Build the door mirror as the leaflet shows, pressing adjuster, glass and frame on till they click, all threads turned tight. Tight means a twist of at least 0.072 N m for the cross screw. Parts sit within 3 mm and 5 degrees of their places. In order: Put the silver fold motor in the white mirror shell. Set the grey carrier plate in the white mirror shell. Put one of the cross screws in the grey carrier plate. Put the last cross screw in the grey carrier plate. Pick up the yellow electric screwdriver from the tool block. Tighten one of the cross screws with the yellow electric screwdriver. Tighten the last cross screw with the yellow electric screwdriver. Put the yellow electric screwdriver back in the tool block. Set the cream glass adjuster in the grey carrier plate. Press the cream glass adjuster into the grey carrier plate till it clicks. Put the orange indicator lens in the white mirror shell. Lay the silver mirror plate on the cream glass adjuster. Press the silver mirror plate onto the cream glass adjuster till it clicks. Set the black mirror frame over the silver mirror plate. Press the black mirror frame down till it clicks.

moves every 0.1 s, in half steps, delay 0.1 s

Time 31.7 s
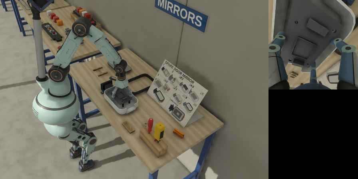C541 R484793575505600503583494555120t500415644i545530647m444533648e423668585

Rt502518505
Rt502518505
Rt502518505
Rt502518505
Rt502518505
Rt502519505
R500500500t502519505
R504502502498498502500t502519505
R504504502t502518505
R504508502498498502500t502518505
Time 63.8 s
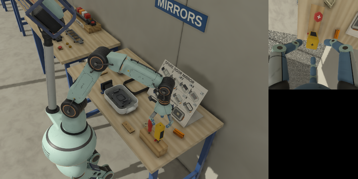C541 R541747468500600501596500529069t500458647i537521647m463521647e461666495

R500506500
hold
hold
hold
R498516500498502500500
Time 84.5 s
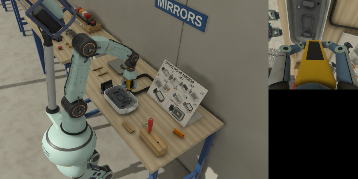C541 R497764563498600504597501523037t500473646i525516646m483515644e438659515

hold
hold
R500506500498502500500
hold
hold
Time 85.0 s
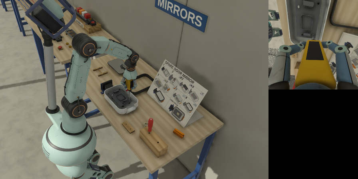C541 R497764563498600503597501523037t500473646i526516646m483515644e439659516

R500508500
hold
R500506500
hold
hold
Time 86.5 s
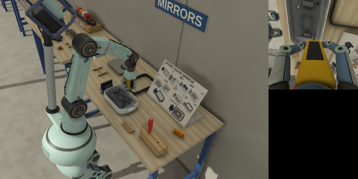C541 R497765563498600504598501522037t500473646i526516646m483515644e439659516

hold
R500504502500502500500
R500506500
hold
hold
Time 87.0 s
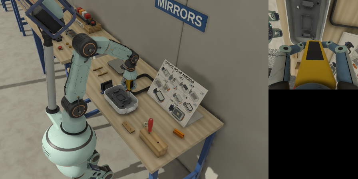C541 R497765563498600504598501521037t500473646i526516646m484515644e439659516

hold
hold
Ri457473466m533479475
R500498502500500500500
Rt500536478i453477466m528476477
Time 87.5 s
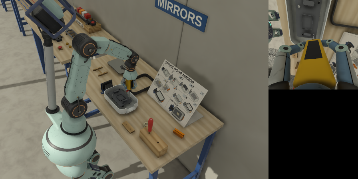C541 R497765563498600503597501522038t500473646i531513646m489517644e439659516

Ri451479466m524475478
Rm522474479
Ri449481465m522473478
hold
Ri450478463m525473476
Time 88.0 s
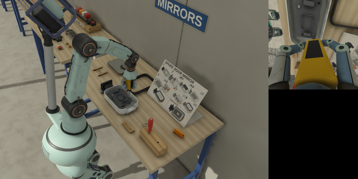C541 R497765563498600503597501523038t500473646i530514646m489517644e439659516

hold
R500490500
R502478498i450479463m525472476
R509460489
R523440477t500535479i453476467m530473469
R544430451502504500500
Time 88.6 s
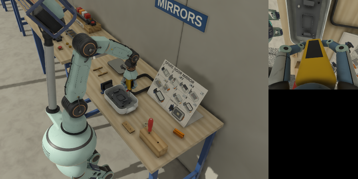C541 R498764563498600502597502523038t500473646i529515646m487516645e438659515

R563464427500506500500i460472469m537476466
R576482417500506500500
R575488412
R570492406500504500500i459472469m535477467
R566494403
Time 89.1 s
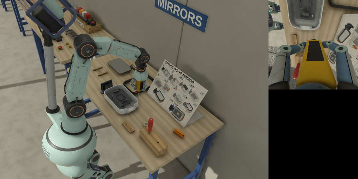C541 R515753544498600504598501519037t500473646i526516646m484514645e440659512

R561494398498504500500
R555496396
R547496393498504500500
R542498388i458472468m535478468
R534498387498504500500
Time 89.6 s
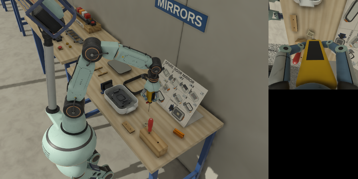C541 R531751517498600504599501516037t500473646i527516646m485515645e450661509

R526498386498504498500
R518498385
R512498385500504500500
R509500390
R506506398498502500500
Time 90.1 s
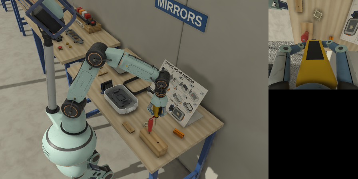C541 R538750485499600505599501512037t500473646i528515646m486516645e457664500

R504516420498502500500
R502524448498502500500i458471468m534478469
R501522474
R501514492
R500506500
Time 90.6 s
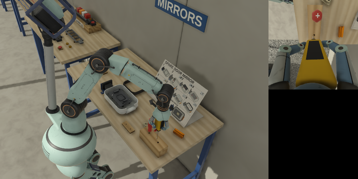C541 R539755466499600504599501511037t500473646i528515646m486516644e463667494

hold
hold
R500500500
hold
hold
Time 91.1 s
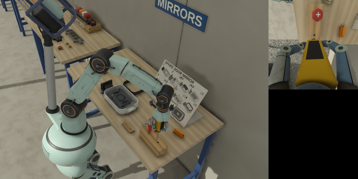C541 R539756466499600504599501511037t500473646i529515646m487516644e463667493

hold
R500498500500502500500
R502502500t499535479i457471467m533478471
R504504500500504500500
R506506499500506498500
R506506499500506498500
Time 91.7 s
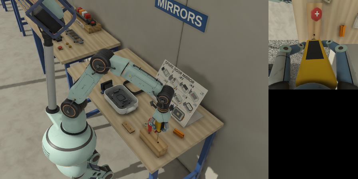C541 R540757466499600504600501508037t500473646i529515646m487516644e464667493

R504506498500506500500
R504506500500504500500
R502508500
R500508500500502500500
R500508500
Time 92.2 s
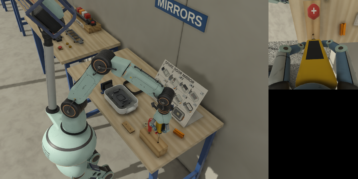C541 R541760466500600504600500505037t500473646i529515646m487516644e465668493

R500508500
R500510500
R500510500
R500508502
R500504502
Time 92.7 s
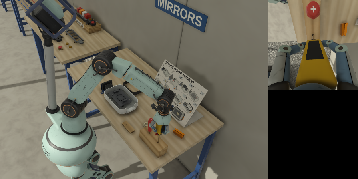C541 R541763466500600504600500504037t500473646i529515646m487516644e466669493

hold
hold
R498512500
R498528498
R500538498
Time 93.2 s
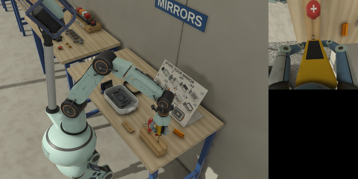C541 R541765466500600504600500504037t500473646i529515646m487516644e466669493

R502542500
R500536500498500498500t499536479m533479472
R498526500
R498516500
R500510500500498500500
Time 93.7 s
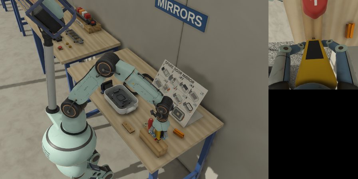C541 R541775466500600503600499504037t500473646i529514646m487516644e470671492

R502504500
hold
hold
R500500498t499528485i464477477m525483481
Rt500510496i486491495m510494495
R500498500t500499500i500500501m499500500
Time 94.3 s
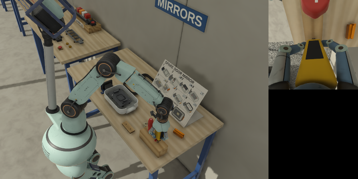C541 R541776466500600503600500505037t500473646i530514646m487516644e471672491

R500496500t500497500i502501500m497502500
Rt500496500i503502500m496502500
Rt500488500i508506499m481507501
Rt500487500i508508499m481504501
Rt500492500i504505499m484502501
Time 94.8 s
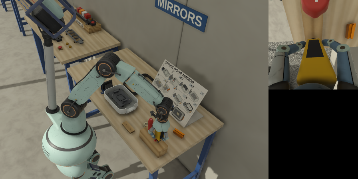C541 R541776466500600503600499505049t500467646i534517647m481519645e470672491

Rt500499500i498500500
hold
hold
hold
hold
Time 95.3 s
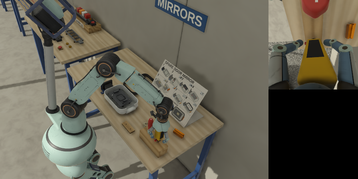C541 R541776466500600503600500505064t500460646i535520646m466521646e470672492

R500498500
R500494500
R500478500
R500458500
R500438500
R500428500
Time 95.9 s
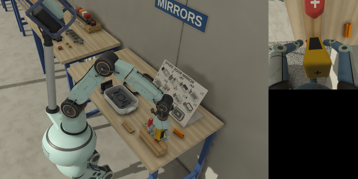C541 R541769466500600503600499505064t500460646i535520646m466521646e468670492

R500426500
R500434500
R500446500
R500460500
R500476500
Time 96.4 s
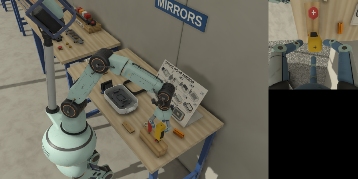C541 R541752466500600503600499505064t500460646i535520646m466521646e463667494

hold
hold
hold
R496482514499500494500
R492466531495498487500
R480478564493494477500
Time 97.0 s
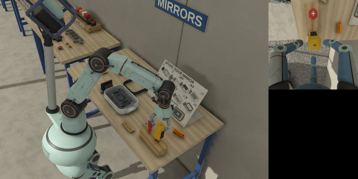C541 R541748467502600503600498505064t500460646i535520646m466521646e460665495

R473502591491492471500
R467524605495492475500
R469542605500492486500
R477564594502492498500
R482582580501492508500
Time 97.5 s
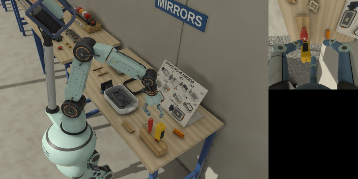C541 R534750490522597498597478512064t500460646i535520646m466521646e441658505

R486596567502492516500
R487602559502494520500
R486608553502496520500
R489608545500496518500
R492606535500496514500
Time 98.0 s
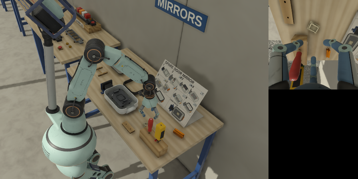C541 R530776509508600500598492518064t500460646i535520646m466521646e454663508

R495596524501498510500
R497574512
R498550504
R498528500
R500512500
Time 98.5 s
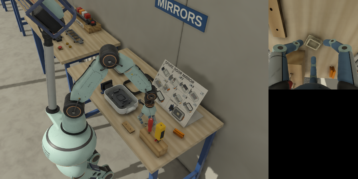C541 R528799514500600499598500519064t500460646i535520646m466521646e470672512

hold
hold
hold
R500506500
R500514502502500500500
R500520502
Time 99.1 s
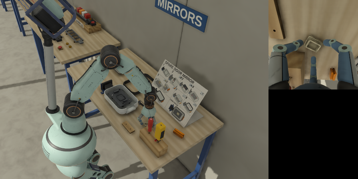C541 R528801514500600500598500519064t500460646i535520646m466521646e471673512

R500520500
R500518500
R500514500
R500510500
R500508500
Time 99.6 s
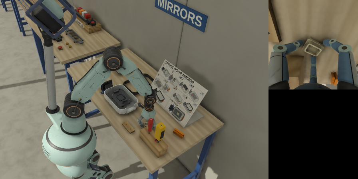C541 R528806515500600501598500519064t500460646i535520646m466521646e474676512

hold
hold
hold
Rt500511500i490495500m509494500
hold
Rt500511500i490494500m509494500
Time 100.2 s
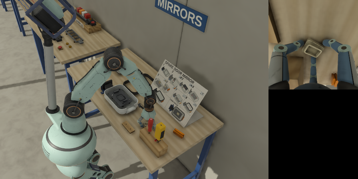C541 R528807515500600501598500519056t500465646i532518647m469519646e475676512

Rt500497500i493496500m506496500
Rt500507498i490494497m509494497
Rt500516494i480489491m519489491
Rt500524490i473486485m527486486
Rt500522491i474486486
hold
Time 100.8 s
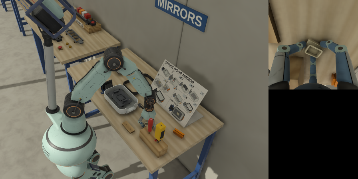C541 R528807515500600501598500519045t500470646i527515646m473515646e475676512

Rt500520492
hold
Rm526487487
hold
R500494500
R498482502
R491466509500504498500
R481452520503512492500
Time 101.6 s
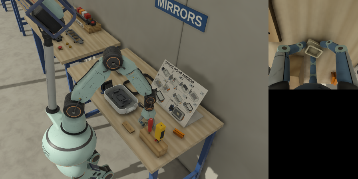C541 R528805515500600501598499519045t500470646i527515646m473515646e474675512

R467440536506522487500
R451434555510532481500
R442436568513538479500
R437440573514542482500
R434450577518544488500
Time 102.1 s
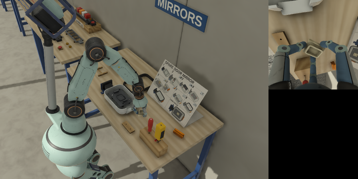C541 R516788529517598506598484491045t500470646i527515646m473515646e452663513

R434464579519544496500
R432476582518546504500
R431486584515548510500
R431494586508548517500
R431504586501548524500
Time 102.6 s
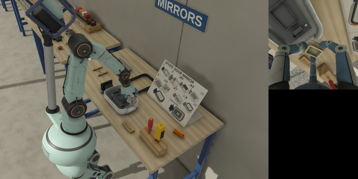C541 R497780551521597511584488448045t500470646i527515646m473515646e434657511

R438514581497544526500
R443520574493540525500
R455526555491532521500m527488487
R471532537492522515500
R485530520495512509500
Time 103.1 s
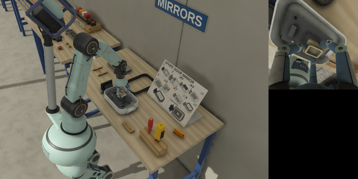C541 R482785569504600501561499421045t500470646i527515646m473515646e440660521

R495520509
R498510502
hold
R500502498
hold
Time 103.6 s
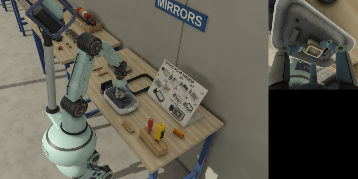C541 R480789571501600500559499419045t500471646i527515646m474516646e443662525

hold
Rt500519493i473487487m526486487
hold
hold
R500500502
R500504502500502500500
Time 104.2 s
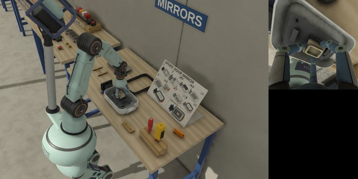C541 R480789571501600500559499419045t500471646i527515646m473516646e443662525

R502506502500504500500
R502508500500504498500
R500510500500504498500
R498510500
R500510500
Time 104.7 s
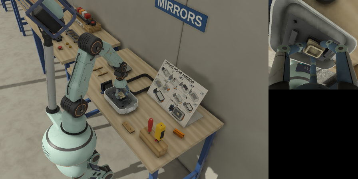C541 R480791571501600500556499417045t500471646i527515646m473516646e444663527

R500510500
R500506500
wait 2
Rt500514495i479490491m521490491
Rt500505499i493496498m508496498
Rt500499500i501500500m499500500
Rt500497500i502501500m497501500
Ri502501500m498501500
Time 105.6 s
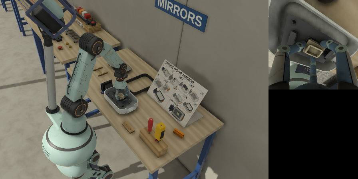C541 R480793571502600500556499417047t500469646i528516647m472516646e445664528

hold
hold
R500498500
R500494500
R500478500
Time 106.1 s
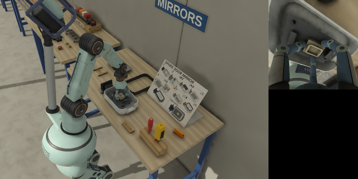C541 R480793571502600500556499417052t500467646i530517647m470517646e445664528

R500464500t500499500
R500472500i500501500m499501500
Rt500498500
hold
hold
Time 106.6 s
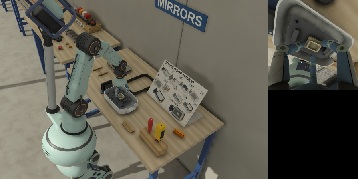C541 R480787571502600500556499417053t500466646i530517647m470517646e442662524

Rt500505501i495497500m505497500
Rt500511501i490494500m510494500
Rt500511500i490494500m510494500
Rt500513500i490494500m510494500
Rt500511500i490494500m510494500
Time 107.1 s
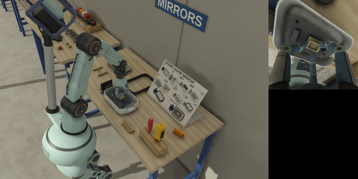C541 R480787571502600500556499417037t500474647i523513647m477514647e442662524

Rt500506498i493496497m507496497
Rt500504500i496498500m504498500
Rt500506498i493496497m507496497
Rt500513494i485491492m515491492
Rt500502499i497498499m502498499
